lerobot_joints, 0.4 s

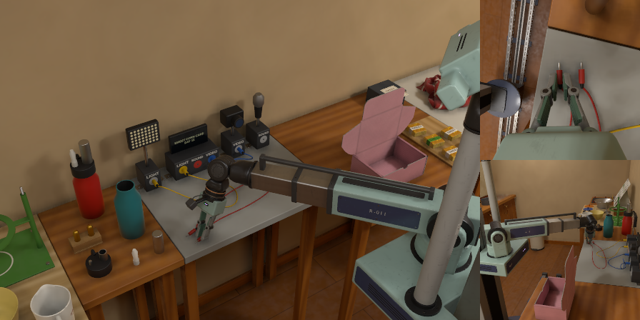R joints -36 87 83 108 23 -79 -72, 552 471 20, -10 39 -91, 96 27 0, 10. Torso joints 654. Base. Camera -533 1011 1248, 67 -42 -61, -53 -85 0
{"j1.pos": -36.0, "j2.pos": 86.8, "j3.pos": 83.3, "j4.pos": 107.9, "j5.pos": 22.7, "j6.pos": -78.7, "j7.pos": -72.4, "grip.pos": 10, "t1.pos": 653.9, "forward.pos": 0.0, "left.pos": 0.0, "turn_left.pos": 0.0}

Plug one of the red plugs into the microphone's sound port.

{"j1.pos": -35.0, "j2.pos": 91.4, "j3.pos": 90.7, "j4.pos": 115.0, "j5.pos": 22.6, "j6.pos": -83.3, "j7.pos": -71.5, "grip.pos": 0, "t1.pos": 654.0, "forward.pos": 0.0, "left.pos": 0.0, "turn_left.pos": 0.0}
